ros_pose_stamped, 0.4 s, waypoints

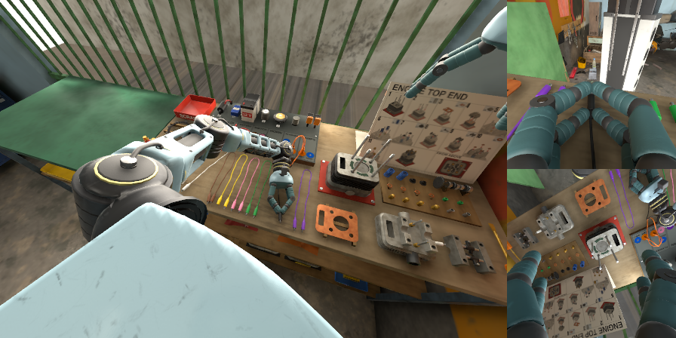R 547 -25 1228, 0 0 -100, 0 100 0, 112, tips 19 -66 131, 19 66 131, -19 66 131, -19 -66 131. L 341 142 846, -76 -60 -26, -62 79 -1, 0, tips 19 7 130, 19 -6 130, -19 -10 131, -19 9 131. Base. Head 43 54. Camera 107 51 1400, 43 40 -81, 68 -74 0
right_pose: {position: {x: 0.5471, y: -0.0251, z: 1.2281}, orientation: {x: 0.000, y: -1.000, z: 0.001, w: 0.000}}
right_gripper: {position: 0.1117}
right_thumb: {thumb_x: 0.0186, thumb_y: -0.0659, thumb_z: 0.1312}
right_index: {index_x: 0.0186, index_y: 0.0657, index_z: 0.1312}
right_middle: {middle_x: -0.0186, middle_y: 0.0657, middle_z: 0.1312}
right_ring: {ring_x: -0.0186, ring_y: -0.0657, ring_z: 0.1312}
left_pose: {position: {x: 0.3411, y: 0.1424, z: 0.8463}, orientation: {x: 0.257, y: -0.749, z: 0.201, w: 0.576}}
left_gripper: {position: 0.0000}
left_thumb: {thumb_x: 0.0186, thumb_y: 0.0068, thumb_z: 0.1300}
left_index: {index_x: 0.0186, index_y: -0.0064, index_z: 0.1303}
left_middle: {middle_x: -0.0186, middle_y: -0.0096, middle_z: 0.1306}
left_ring: {ring_x: -0.0186, ring_y: 0.0085, ring_z: 0.1309}
base: {forward: 0.0000, left: 0.0000, turn_left: 0.000}
head: {pan: 0.744, tilt: 0.938}

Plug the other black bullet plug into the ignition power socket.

right_pose: {position: {x: 0.5481, y: -0.0246, z: 1.2277}, orientation: {x: 0.000, y: -1.000, z: 0.001, w: 0.001}}
left_pose: {position: {x: 0.3413, y: 0.1449, z: 0.8605}, orientation: {x: 0.260, y: -0.754, z: 0.198, w: 0.570}}
left_thumb: {thumb_x: 0.0186, thumb_y: 0.0051, thumb_z: 0.1292}
left_index: {index_x: 0.0186, index_y: -0.0033, index_z: 0.1292}
left_middle: {middle_x: -0.0186, middle_y: -0.0047, middle_z: 0.1286}
left_ring: {ring_x: -0.0186, ring_y: 0.0033, ring_z: 0.1289}
base: {forward: 0.0000, left: -0.0001, turn_left: 0.000}
